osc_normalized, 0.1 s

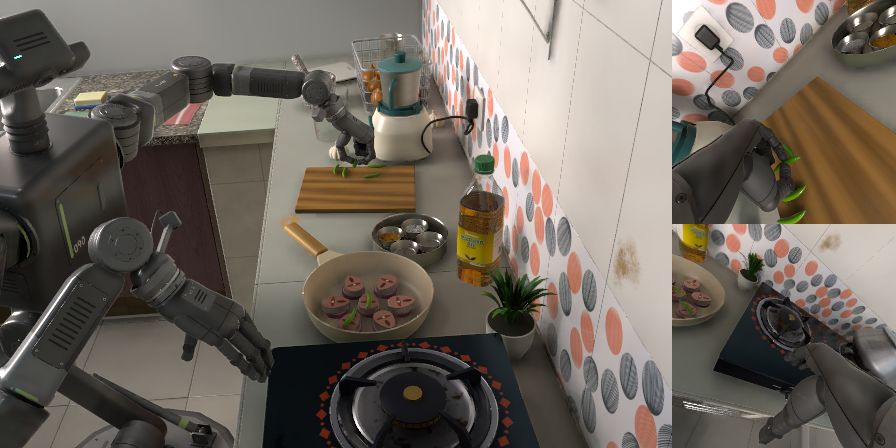R 433 -243 985, 0 0 -100, 100 0 0, 96, tips 15 -12 123, 21 106 124, 4 106 125, -13 107 122, -28 104 102. L 464 589 852, -9 -1 -100, -99 -7 9, 0, tips 17 -35 106, 19 -54 108, 6 -44 71, -10 -41 63, -21 -39 57. Base. Camera 763 -859 1631, -21 81 -54, 98 20 -7

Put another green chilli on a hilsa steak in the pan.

[0.000, 0.000, 0.000, 0.000, 0.000, 0.000, -1.00, 0.000, 0.000, 0.000, 0.000, 0.000, 0.000, 0.000, 0.000, 0.000, 0.000, 0.000, 0.000, 0.000, 0.000, 0.000, 0.037, -0.139, 0.026, 0.001, -0.003, 0.027, 1.00, 0.000, 0.000, 0.000, 0.000, 0.000, 0.000, 0.000, 0.000, 0.000, 0.000, 0.000, 0.000, 0.000, 0.000, 0.000, 0.000, 0.000, 0.000]
